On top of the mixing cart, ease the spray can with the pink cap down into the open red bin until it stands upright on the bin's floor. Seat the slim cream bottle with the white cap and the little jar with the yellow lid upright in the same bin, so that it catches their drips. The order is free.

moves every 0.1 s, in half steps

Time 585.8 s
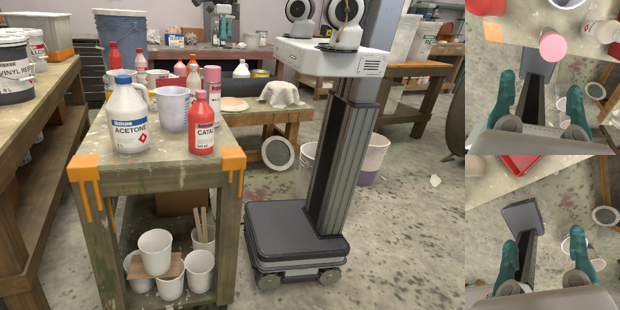C528 R495530589500600500486500599072e556432570 L491525497500600500486500599072e559434482

R502500502 L502500502
R494504497500500502500
R480508487499502504500
R458516473499504506500
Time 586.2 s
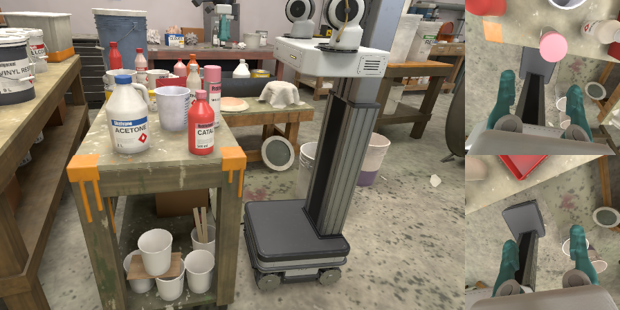C528 R492531587499600500487500599072e554432570 L491525497500600500486500599072e558434482

R436526460499504510500
R422532450500506512500
R416534445498506514500
R411534442498506514500 L503498504
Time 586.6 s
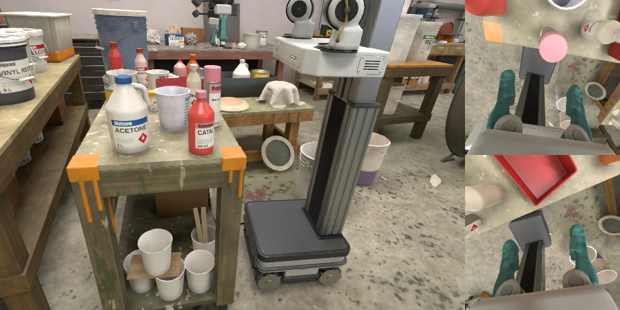C528 R476538577491600500490499600072e543435571 L491525497500600500486500599072e558434482

R411534442498506514500
R411534442500506516500
R411536442498506516500
R411536442498506516500
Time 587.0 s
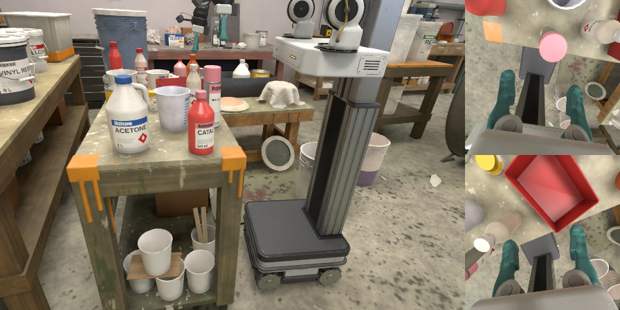C528 R460544566483599500494499600072e530442569 L491525497500600500486500599072e559434482

R411534442498506516500
R411534442500506516500
R413534441498508516500
R413536441498508514500
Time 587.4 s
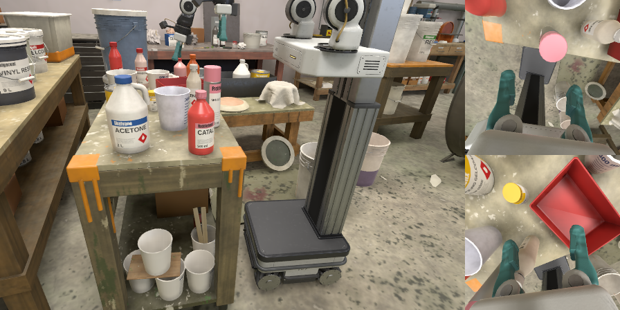C528 R442551554474597500499499600072e518452563 L491525497500600500486500599072e559434482

R413540443498506514500
R416548447500504514500
R422558450499504510500
R436570458
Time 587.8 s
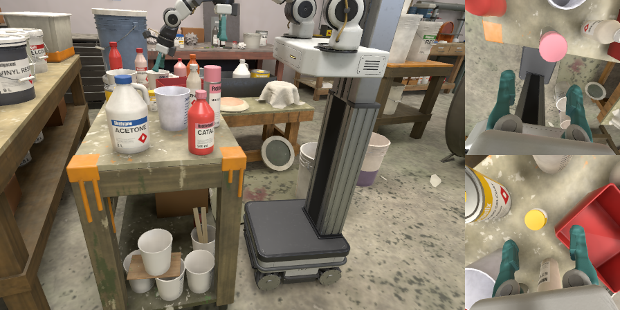C528 R423563542467595501503500600072e507468555 L491525497500600500486500599072e559434482

R451578470501500504500
R471572482501500504500
R487556492
R498534498
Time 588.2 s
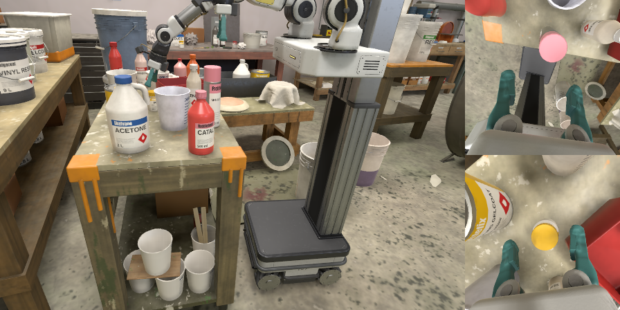C528 R418576538466594502503500600072e502485552 L491525497500600500486500599072e559434482

hold
hold
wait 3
R505498503
R505498505
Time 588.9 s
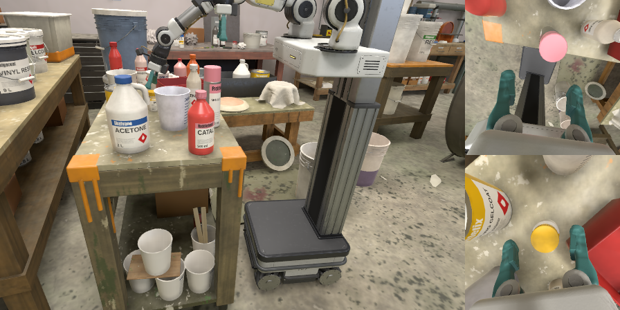C528 R418577538466594501503500600072e502487552 L491525497500600500486500599072e559434482

hold
R505498503
hold
hold
R502512502
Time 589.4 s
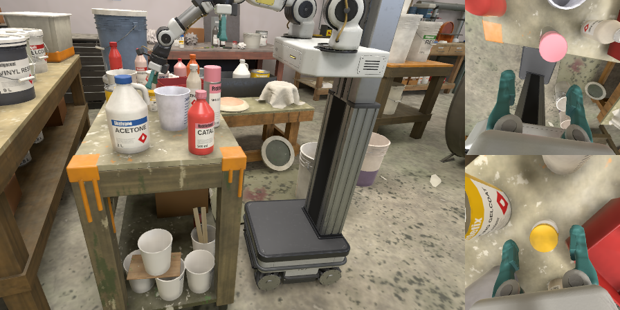C528 R418577538466594501503500600072e502486552 L491525497500600500486500599072e559434482

R502528500
R504542499
R502542500
R502536502
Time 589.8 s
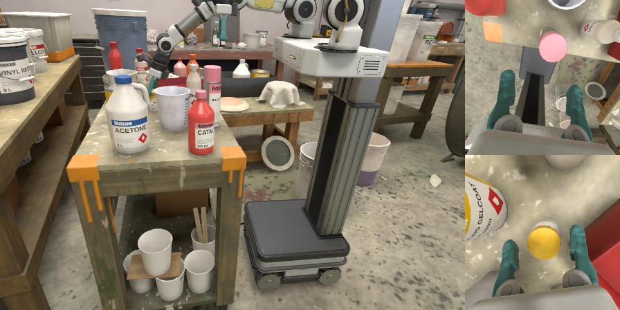C528 R418584538466594501503500600072e501493551 L491525497500600500486500599072e559434482

R505526503
R505512503
hold
R502498502498500500500
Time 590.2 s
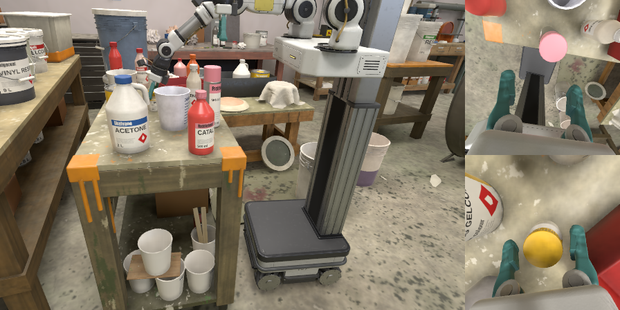C528 R418588538466594501503500600072e501496551 L491525497500600500486500599072e559434482

hold
hold
R504498501500500500460
R504498501500500500460
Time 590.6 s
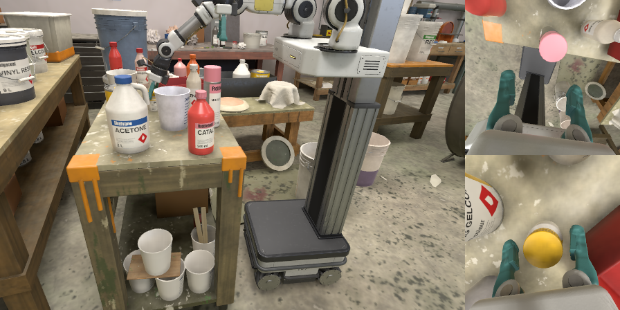C528 R418588538466594501503500600072e501496552 L491525497500600500486500599072e559434482

R504498501500500500460
R505498503500500502460
R505498503500500502460
R505498503500500500490
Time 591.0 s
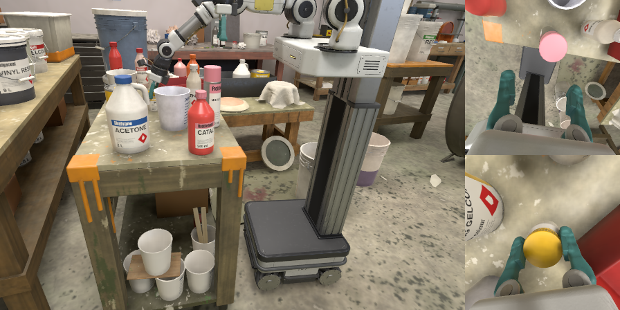C528 R418588538465594501503500600045e501495551 L491525497500600500486500599072e559434482

R503490504500500500490
R502476502500500500490
R502450502
R504422501500502500500
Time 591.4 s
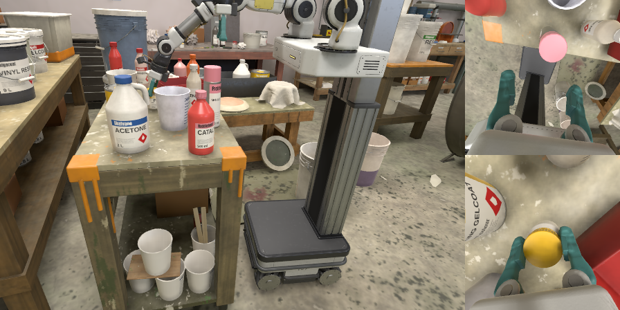C528 R418584538465594501503500600045e501491551 L491525497500600500486500599072e559434482

R507400507500510500500
R510390515500522500500
R519396534500532498500
R530414556500538498500
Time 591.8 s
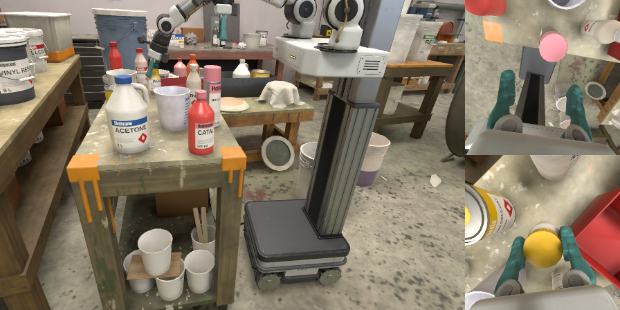C528 R419566539465594504513500599045e505475551 L491525497500600500486500599072e559434482

R541444579500540500500
R548476596500540500500
R553498606500540500500
R553508606500540498500
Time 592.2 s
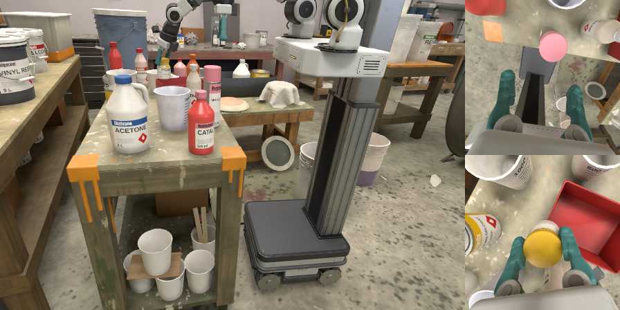C528 R428557557468594514541501591045e510464553 L491525497500600500486500599072e559434482

R555510604500540498500
R552510600500538500500
R546506585500532500500
R535504564500524500500
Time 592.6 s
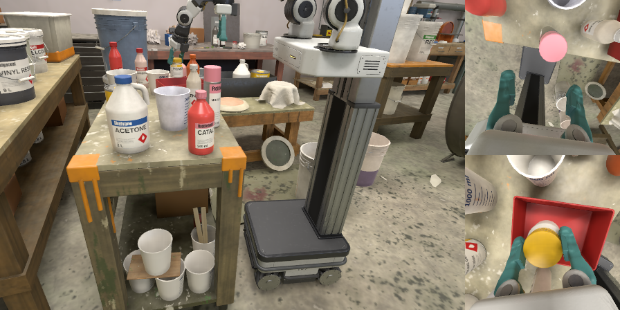C528 R438559576473594521563501578045e512460557 L491525497500600500486500599072e559434482

R521502537500514500500
hold
hold
R502498502
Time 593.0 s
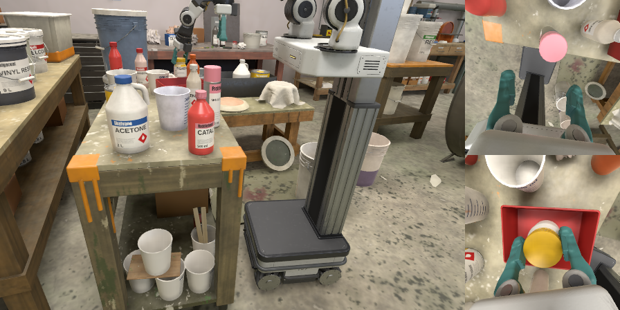C528 R440560581474594523568501574045e512459558 L491525497500600500486500599072e559434482

hold
R503502504
R503514504
R502532502
R502560502
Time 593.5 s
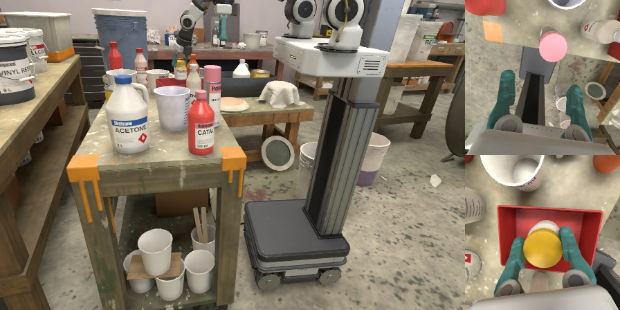C528 R440564581474594523568501574045e511461558 L491525497500600500486500599072e559434482

R502580502
R502586502500500500500
R504582499
R504562499
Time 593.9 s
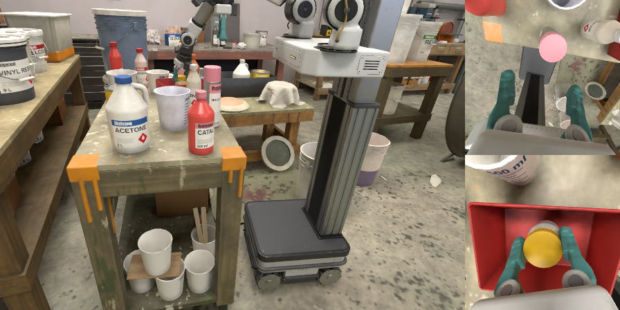C528 R440581581475594523568500573045e505472557 L491525497500600500486500599072e559434482

R504542499
R502526502
R502518502500500500500
R502510502
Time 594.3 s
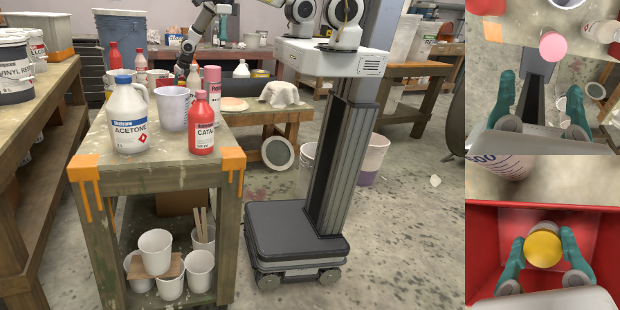C528 R440587581475594523568500573045e503477557 L491525497500600500486500599072e559434482

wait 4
R500500502
hold
hold
R502500502
hold
hold
R502502502500500500527
hold
hold
hold
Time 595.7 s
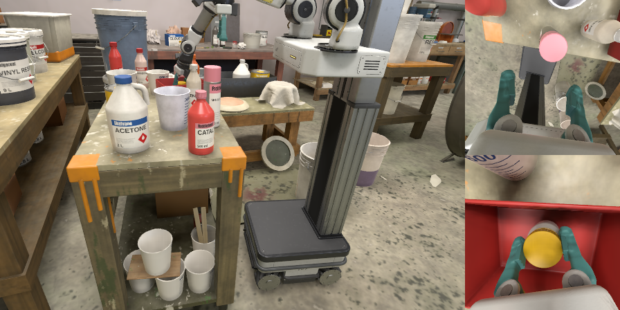C528 R440587581475594523568500573045e503478557 L491525497500600500486500599072e559434482

hold
hold
R502498502
hold
hold
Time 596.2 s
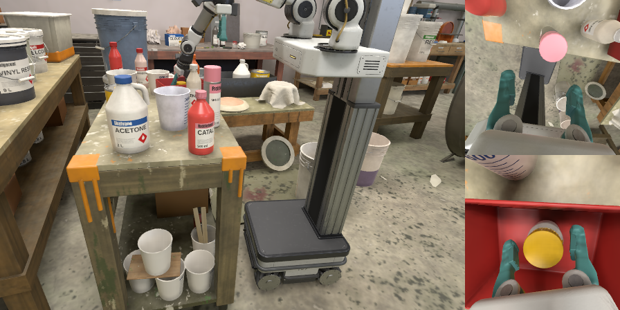C528 R440587581475594523568500573072e503478557 L491525497500600500486500599072e559434482

hold
R502482502
R502464502
R504436497500496500500
R507418491500492500500
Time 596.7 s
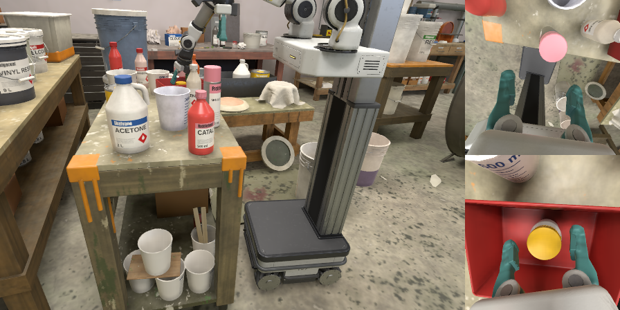C528 R440581580475594523567500574072e505473557 L491525497500600500486500599072e559434482

R515406474500484500500
R524406454500476500500
R535416433500470500500e551428491
R541430418500468498500
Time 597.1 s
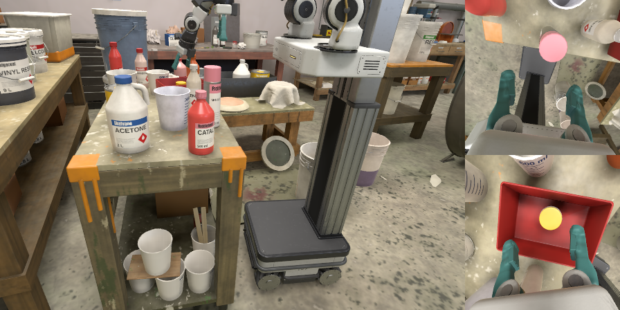C528 R444562572471594519555500583072e514457555 L491525497500600500486500599072e559434482

R544440411500468498500
R546442407500468498500
R548444407500468500500
R548446407500468500500
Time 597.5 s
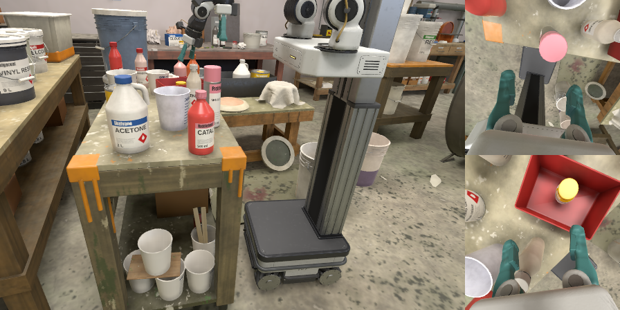C528 R453551553468594512536500593072e526446552 L491525497500600500486500599072e559434482

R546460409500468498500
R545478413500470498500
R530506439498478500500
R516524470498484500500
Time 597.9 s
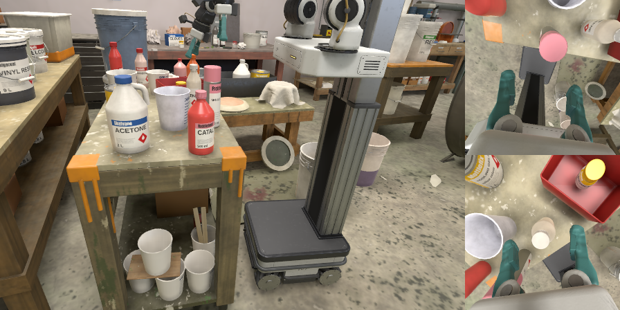C528 R461546537466594506517500599072e533442549 L491525497500600500486500599072e559434482

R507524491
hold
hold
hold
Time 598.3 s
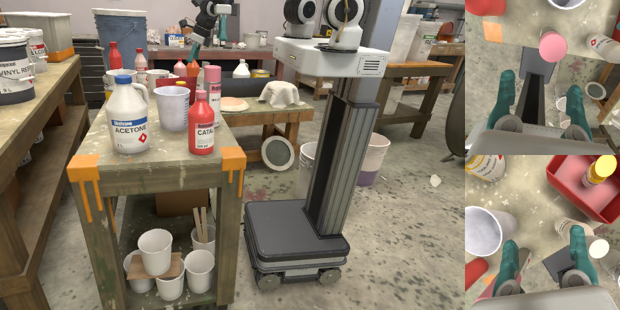C528 R461549535466594504514500599072e532443548 L491525497500600500486500599072e559434482

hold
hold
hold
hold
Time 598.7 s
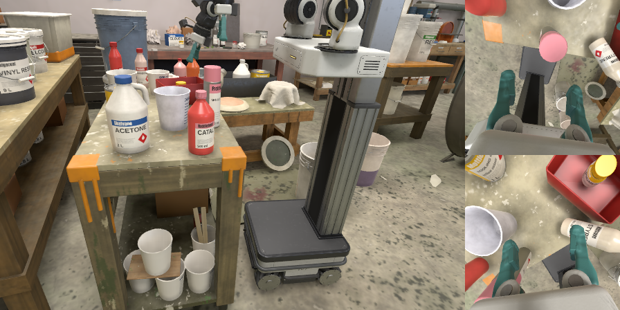C528 R461549535466594504514500599072e532443548 L491525497500600500486500599072e559434482

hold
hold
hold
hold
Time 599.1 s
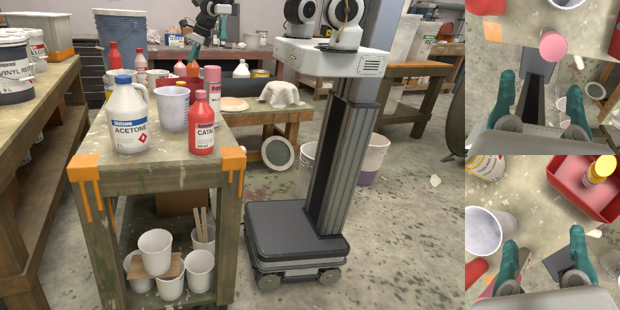C528 R461549535466594504514500599072e532443548 L491525497500600500486500599072e559434482

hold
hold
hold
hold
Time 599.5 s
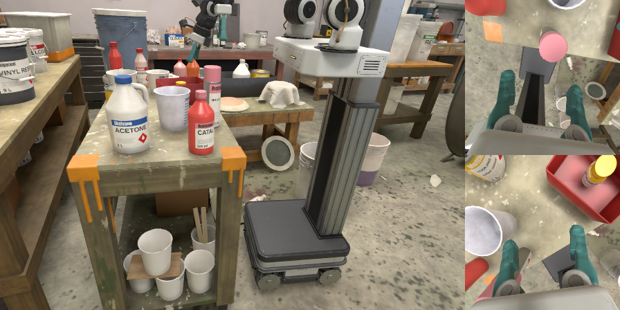C528 R461549535466594504514500599072e532443548 L491525497500600500486500599072e559434482

hold
hold
R517500510501498494500
R537502517500494486500
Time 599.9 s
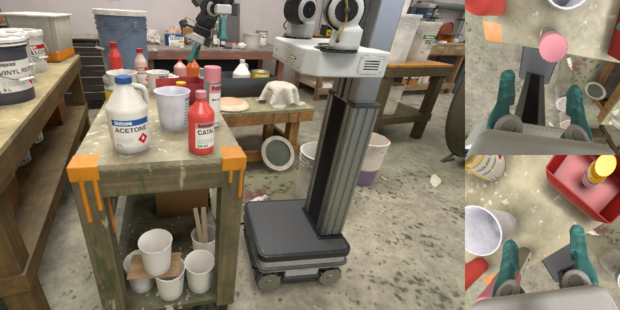C528 R462549536467594504513500599072e532443549 L491525497500600500486500599072e559434482

R563502530501492476500
R580502539500488468500
R593504544499488464500
R597506545500486460500
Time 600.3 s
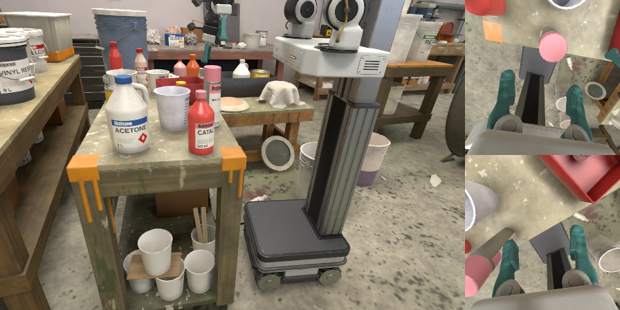C528 R474550541483598503507498600072e535440556 L491525497500600500486500599072e559434482

R597510545500486460500
R597516545500486458500
R595526543500486460500
R593536542500486460500
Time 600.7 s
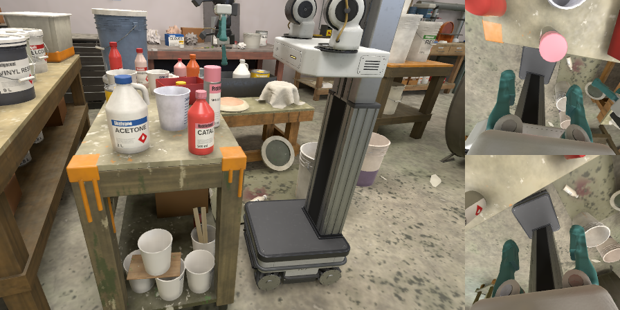C528 R493552550509600503497497600072e536439560 L491525497500600500486500599072e559434482

R588544538500486460500
R580544535501488462500
R560536526500490472500
R543524520501494480500
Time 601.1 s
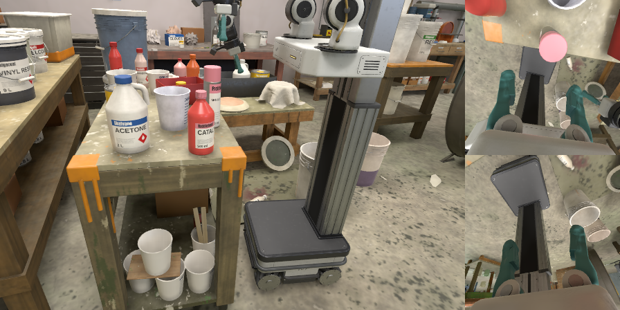C528 R510561557536593505487500599072e528443562 L491525497500600500486500599072e559434482

R524512511
hold
hold
R502500502
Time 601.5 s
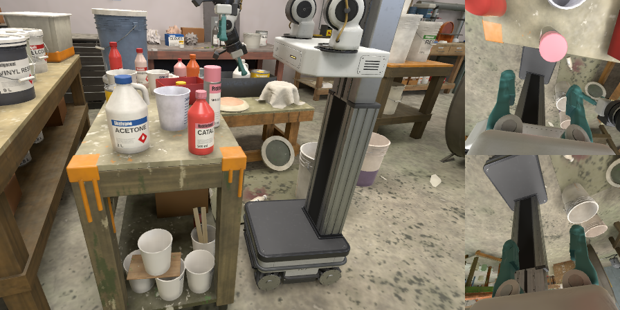C528 R513563558540591506486499599072e526444562 L491525497500600500486500599072e559434482

hold
R501500508500502500500 L505498493500498500500
R500502516500510500500 L509498477500492500500
R500506530500520500500 L516496451500486500500
R500508544500528500500 L524496426500478500500
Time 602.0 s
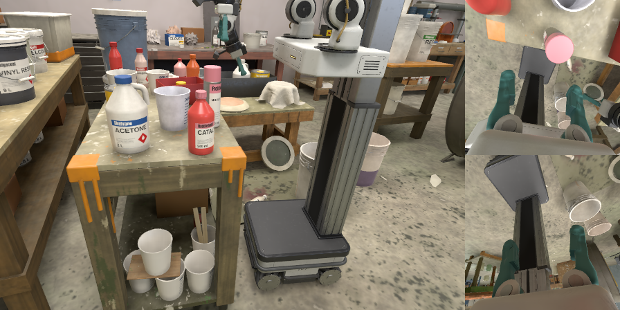C528 R513564561541591504492499600072e526445564 L493525492500600500481500598072e560434480

R497510553502534502500 L530496407498474500500
R496510557502538502500 L530496399498472500500
R496512559502540502500 L532494393498470500500
R496512561502540502500 L532494393500468500500
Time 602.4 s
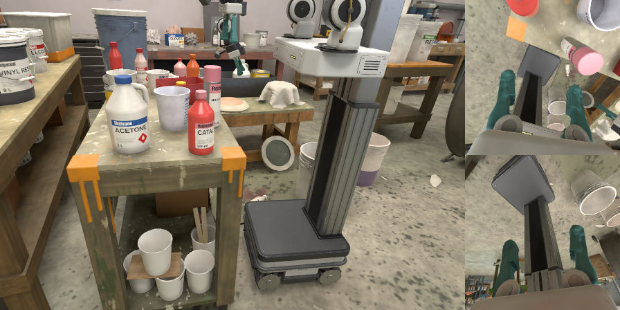C528 R512566571540592495517498598072e524446570 L498524472500600500463500593072e567432477

R496512561502542502500 L534494392500468500500
R498512559502540502500 L534494394498470500500
R498512559502540502500 L538496396498470498500
R500514559502540502500 L542496397498470498500
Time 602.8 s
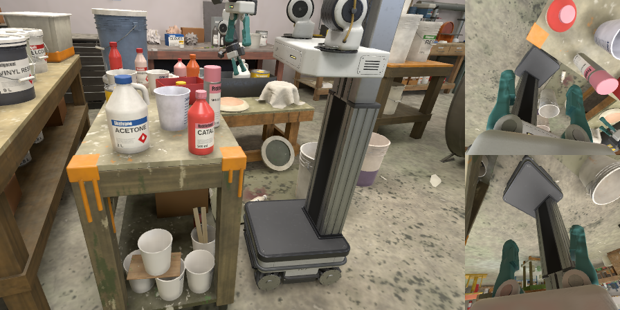C528 R511568583536592485544497590072e523449578 L505523451500600501444499583072e570432474

R502514560502540502500 L551496398498470500500
R506516560502540502500 L557496401498470500500
R508518557502540502500 L566496408498470500500
R512520557502540502500 L575498413498470498500
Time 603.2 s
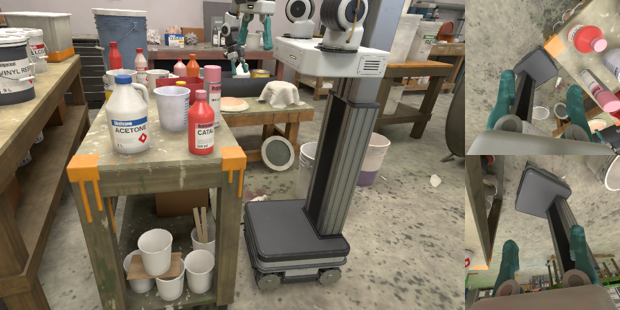C528 R512571593531592478565496576072e522452586 L514523433500600501430499571072e571431472

R516522556502540502500 L582500422498470498500
R522522554502540502500 L589500431500468498500
R525524551502540502500 L597500442500468500500
R529526549502540502500 L605502453498470500500
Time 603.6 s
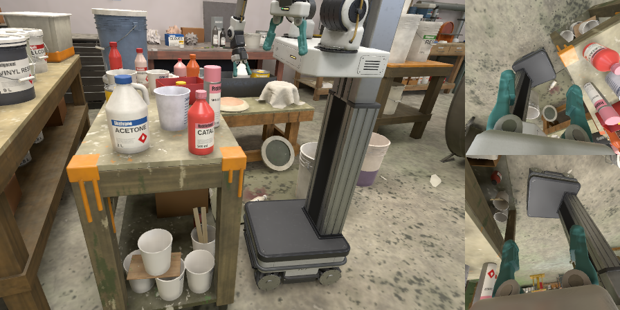C528 R515576605522593471586496552072e523456595 L532523416500600501415499552072e575431470

R531526546502540502500 L608502461498470498500
R532526544502540502500 L610502467498470498500
R537528537502540500500 L607502469500470498500
R541530535502540500500 L605504471500472498500
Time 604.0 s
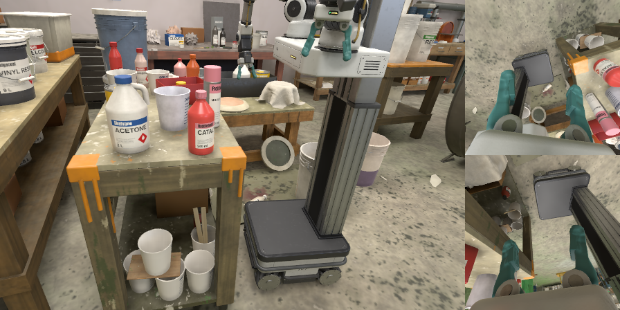C528 R522581613513593467597496525072e526460604 L554524409499600500406499534072e580431471

R541530533502538502500 L588504476500476498500
R543530530502540502500 L566502483498482498500
R547530530504540501500 L541500490498488498500
R546528526502540502500
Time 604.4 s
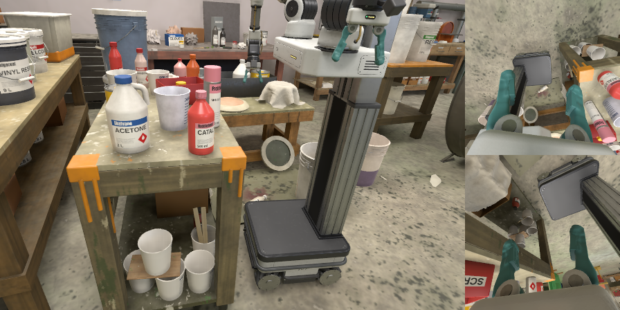C528 R530588619503594466600496498072e532465612 L567525405500600500402500521072e581431471

R548528524502540502500
R548530524502540502500 L500498502500500500500
R548530524502540500500 L502498502
R548530524502540500500
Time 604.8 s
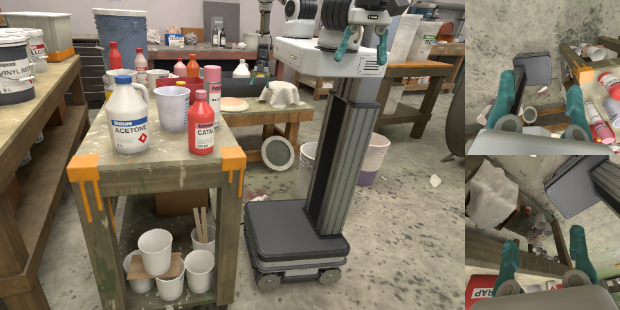C528 R538593623494594468596497474072e540469621 L568525404500600500402500520072e581431470

R548530524502540502500
R548530526502538502500
R548530526502538502500
R546528524502538500500
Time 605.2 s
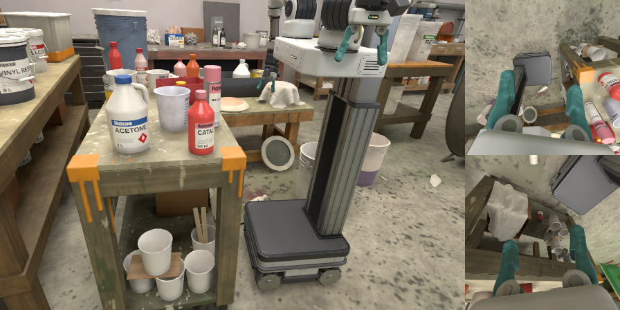C528 R548599628485595472585498448072e551474627 L568525404500600500402500520072e581431470

R537522521504532499500
R530518516502524500500
R517510510502514502500
R509506505
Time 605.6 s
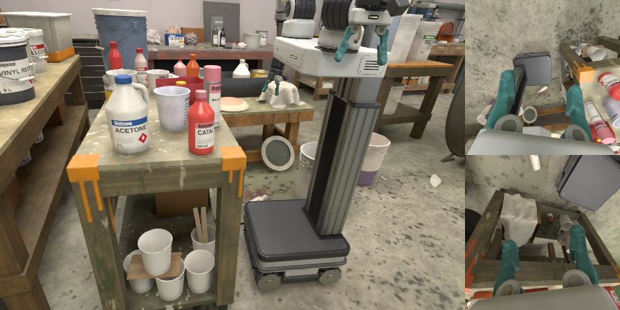C528 R555603631479595477573499431072e559477630 L568525404500600500402500520072e581431470

R503502504500502500500
hold
R500500502
hold
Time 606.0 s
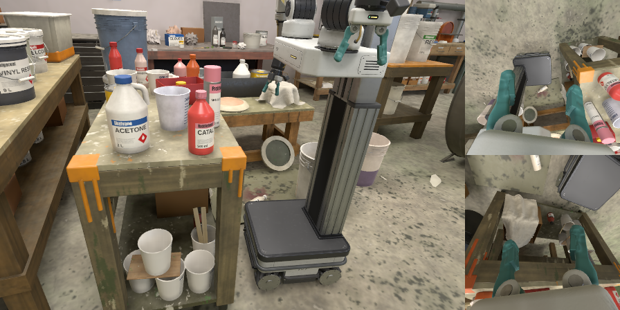C528 R555603631479595477572499431072e559478630 L568525404500600500402500520072e581431470

hold
L503498504
L503498506
hold
hold
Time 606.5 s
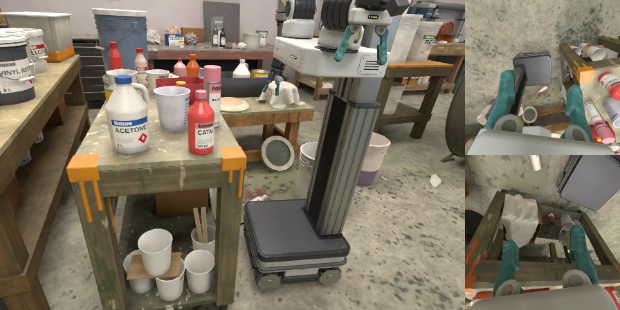C528 R555603631479595477572499431072e559478630 L568525405500600500402500520072e581431471

L502498502
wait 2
R500504502 L503502504
R500510502e504508499 L503508504e497510496
R502520502e504516499 L502516502e498520498
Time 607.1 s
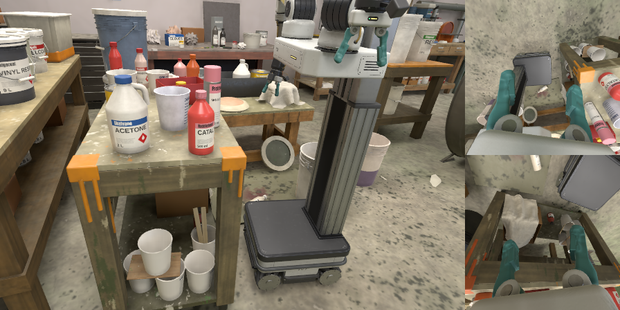C528 R555605631479595477572499431072e559478630 L568526405500600500402500520072e581431471

R502526502e502524500 L502524502e498530498
R502532502e500530498 L502532502e498534498
R500540502e500538500 L503540504e498540498
R500548502e500546500 L501546504e495544497
